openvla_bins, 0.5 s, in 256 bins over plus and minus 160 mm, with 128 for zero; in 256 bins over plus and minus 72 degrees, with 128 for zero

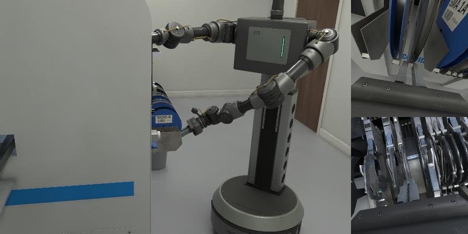R -330 -103 1623, -40 88 24, -18 -34 92, 4. L 11 93 1759, -87 49 1, -18 -34 92, 14. Camera 1416, 3 -94 -34

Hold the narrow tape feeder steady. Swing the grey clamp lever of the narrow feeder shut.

129 136 131 128 128 128 0 128 128 128 128 128 128 0
